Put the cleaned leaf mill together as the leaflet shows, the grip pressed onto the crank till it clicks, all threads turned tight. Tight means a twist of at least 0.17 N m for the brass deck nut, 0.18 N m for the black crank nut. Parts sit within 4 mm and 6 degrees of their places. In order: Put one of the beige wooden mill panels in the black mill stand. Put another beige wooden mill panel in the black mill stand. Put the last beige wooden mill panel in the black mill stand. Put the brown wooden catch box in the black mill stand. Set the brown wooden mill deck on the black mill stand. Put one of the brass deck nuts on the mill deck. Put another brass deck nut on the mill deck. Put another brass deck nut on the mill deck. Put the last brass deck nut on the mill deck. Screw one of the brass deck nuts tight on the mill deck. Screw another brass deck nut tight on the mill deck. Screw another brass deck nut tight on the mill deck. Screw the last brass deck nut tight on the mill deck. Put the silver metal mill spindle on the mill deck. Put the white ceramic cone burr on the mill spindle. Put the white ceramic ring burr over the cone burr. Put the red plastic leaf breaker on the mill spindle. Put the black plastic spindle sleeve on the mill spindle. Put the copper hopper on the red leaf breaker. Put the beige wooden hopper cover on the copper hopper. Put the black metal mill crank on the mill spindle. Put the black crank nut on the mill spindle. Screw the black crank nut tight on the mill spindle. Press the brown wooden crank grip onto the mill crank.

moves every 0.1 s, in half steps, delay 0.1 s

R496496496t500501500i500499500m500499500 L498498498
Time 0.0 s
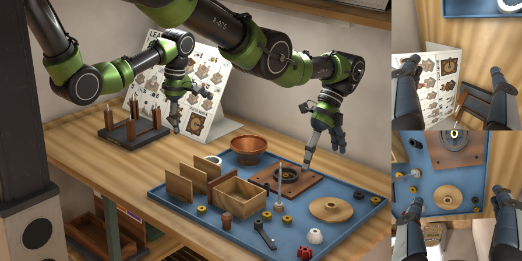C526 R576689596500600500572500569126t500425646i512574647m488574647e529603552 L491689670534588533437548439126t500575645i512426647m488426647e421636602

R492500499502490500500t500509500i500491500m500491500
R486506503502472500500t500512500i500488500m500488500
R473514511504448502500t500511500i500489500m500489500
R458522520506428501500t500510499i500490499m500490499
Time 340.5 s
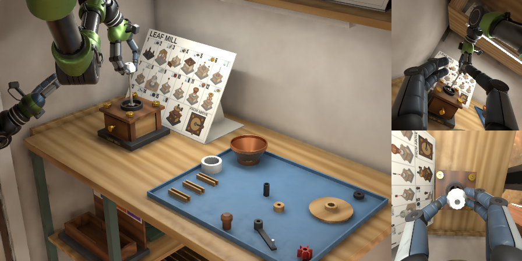C526 R444663698520595477442493419028t500476645i512521647m488521646e422629612 L394660670556464574560455433030t500524645i512477646m488477646e304633595

R500534496
R500550496
R500556496
R500558496
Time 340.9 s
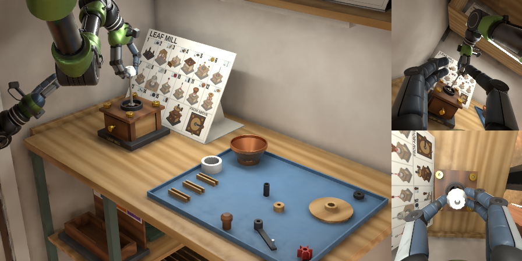C526 R444668698520595477442493419028t500476645i512521647m488521646e422630611 L394660670556464574560455433030t500524645i512477646m488477646e304633595

R500558496
R500560496
R500560496
R500560496
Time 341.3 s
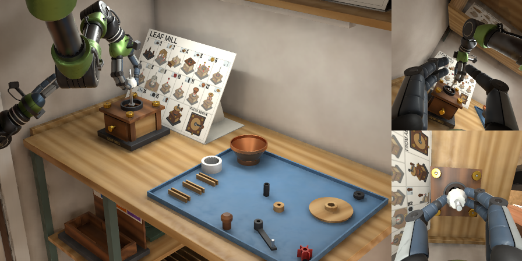C526 R444677698520595477442493419028t500476645i512521647m488521646e422630610 L394659670556464574560455433030t500524645i512477646m488477646e304633595

R500558496
R500548496
R500536496
hold
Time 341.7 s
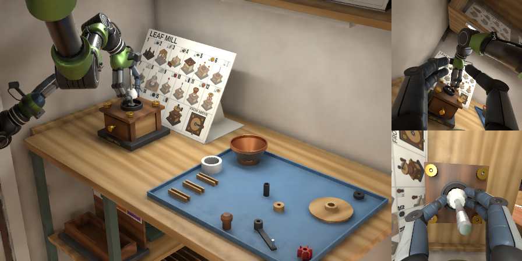C526 R443686698520595477442493419028t500476645i512521647m488521646e422631610 L394660670556464574560455433030t500524645i512477646m488477646e304633595

hold
R502502496
hold
hold
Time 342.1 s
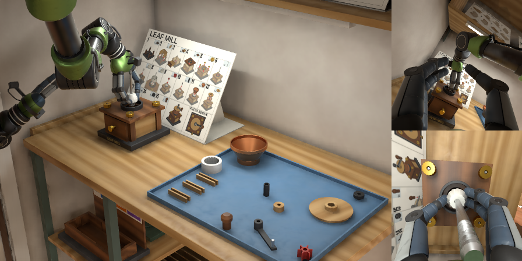C526 R443688698520595477442493419028t500476645i512521647m488521646e422631610 L394660670556464574560455433030t500524645i512477646m488477646e304633595

hold
R502500496t500505499i500496499m500496499
Rt500499500i500499500m500499500
Rt500498500i500502500m500502500
Rt500498500i500503500m500503500
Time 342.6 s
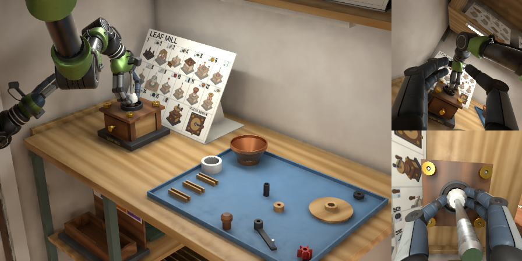C526 R443688698520595477442493419030t500475646i512522647m488522646e422631610 L394660670556464574560455433030t500524645i512477646m488477646e304633595

Rt500498500i500503500m500503500
hold
hold
Rt500498500
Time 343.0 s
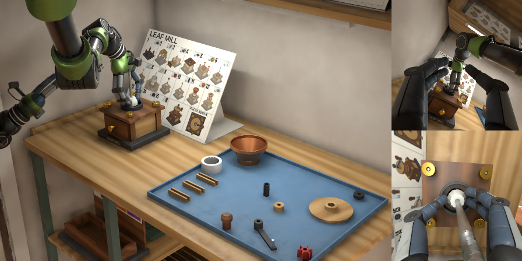C526 R444688698520595477442493419034t500473646i512525647m488525647e422631610 L394659670556464574560455433030t500524645i512477646m488477646e304633595

Rt500494500i500505500m500504500
Rt500493500
R500498498t500493500m500504500
Rt500493500m500504500
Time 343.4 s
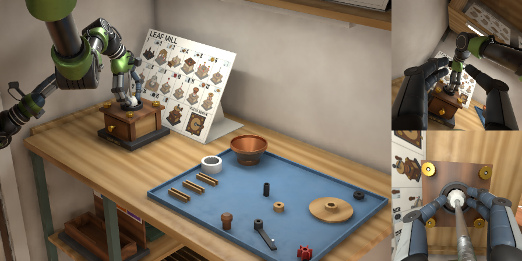C526 R444688698520595477442493419039t500472645i512529647m488527646e422631610 L394659670556464574560455433030t500524645i512477646m488477646e304633595

Rt500493500m500504500
Rt500493501m500505501
Rt500493501
Rm500505501
Rt500492502
Rm500505501
Rm500506501
hold
Rt500492501
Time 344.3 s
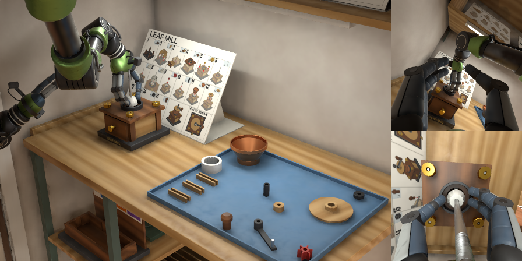C526 R443688697520595477442493419043t500470645i512530647m488530646e422631610 L394659670556463574560455433030t500524645i512477646m488477646e304633595

R502502500t500492501m500504501
Rt500491501m500501500
R502490500m500498500
R502468500m500497499
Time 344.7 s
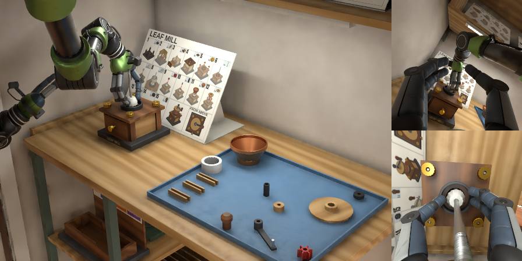C526 R443687697520595477442493419045t500469645i512530647m488533647e422631610 L394659670556463574560455433030t500524645i512477646m488477646e304633595

R508446503t500481500i500509500m500506500
R519428508t500489500i500512500m500510500
R546442494502504502500t500497499
R579476466506508503500
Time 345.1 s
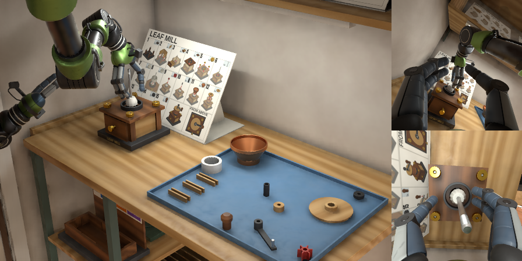C526 R446679699520595478441493419069t500454646i512539647m488540647e423630610 L394660670556464574560455433030t500524645i512477646m488477646e304633595

R606510434509510505500t500503500
R620532404511512505500t500502500
R620538388510514503500
R615538377508516503500
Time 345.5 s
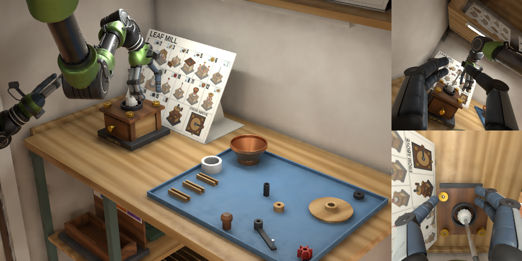C526 R463682687516597481437495423067t500457646i512541647m488541647e429637599 L394659670556464574560455433030t500524645i512477646m488477646e304633595

R609534373508516501500
R606532369506516499500
R606532369504518498500
R606532367500518498500
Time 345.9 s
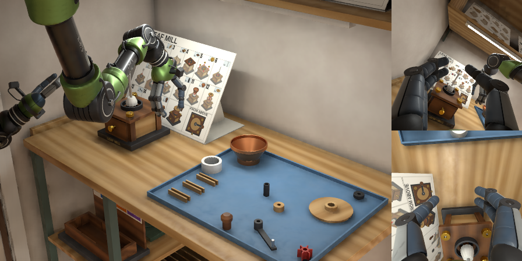C526 R480687668513598484430498428067t500457645i512541647m488541647e432644583 L394659670556464574560455433030t500524645i512477646m488477646e304633595

R606532367498520496500
R604536370495520494500
R599544378491520493500
R589554395489518491500
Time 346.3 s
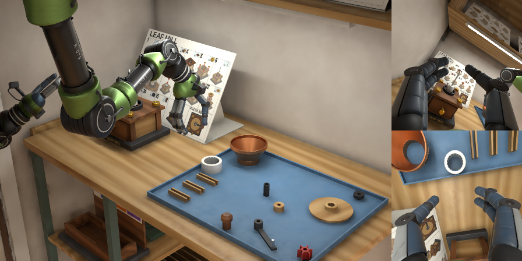C526 R497693648513597481423498436067t500457645i512541647m488541647e433646573 L394659670556464574560455433030t500524645i512477646m488477646e304633595

R567560421489516493500
R541564450491510495500
R520554474
R507534489
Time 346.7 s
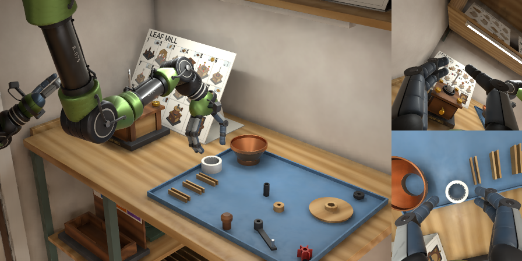C526 R505702638514596475419497442067t500457645i512541647m488541647e434647571 L394659670556464574560455433030t500524645i512477646m488477646e304633595

hold
hold
hold
hold
hold
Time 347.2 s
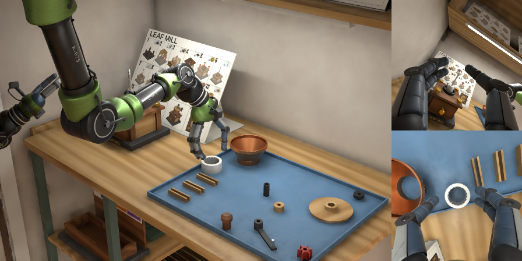C526 R506705637515596475419497442067t500457645i512541647m488541647e434647571 L394659670556464574560455433030t500524645i512477646m488477646e304633595

R498500500
hold
R498500502
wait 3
R498506498500502500500
R496514498
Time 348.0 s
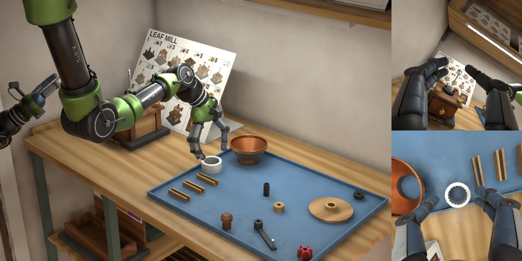C526 R506705638515596475419497442067t500457645i512541647m488541647e434647571 L394659670556464574560455433030t500524645i512477646m488477646e304633595

R496518498
R498518500
R498522500
R500528500
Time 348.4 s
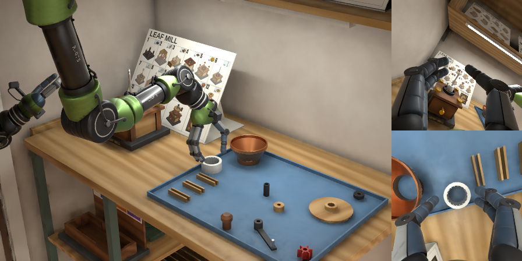C526 R505707638515596474418497443067t500457645i512541647m488541647e434647571 L394659670556464574560455433030t500524645i512477646m488477646e304633595

R498530498
R500526498t500504500i500496500m500496500
R500516498500500498500t500505500i500495500m500495500
Rt500505500
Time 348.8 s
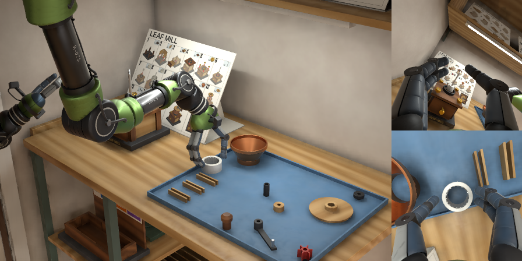C526 R505712638515596474418497443064t500459646i512540647m488540647e434646572 L394659670556464574560455433030t500524645i512477646m488477646e304633595

Rt500505500i500495500m500495500
Rt500505500i500495500m500495500
R498500498t500505500i500495500m500495500
Rt500502499i500498499m500498499
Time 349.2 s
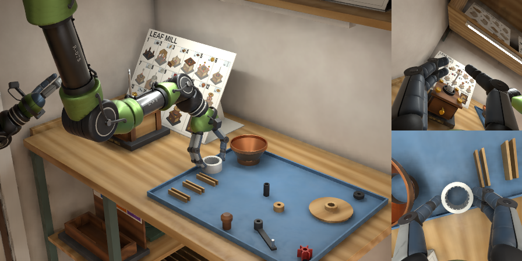C526 R505712638515595474418498443054t500464646i512535647m488535647e434647572 L394659670556464574560455433030t500524645i512477646m488477646e304633595

Rt500507499i500495499m500495499
Rt500513497i500491498m500491498
Rt500514497i500490498m500490498
Rt500514497i500489498m500489498
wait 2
R498478500
R495456507500498500500
R477430528502494500500
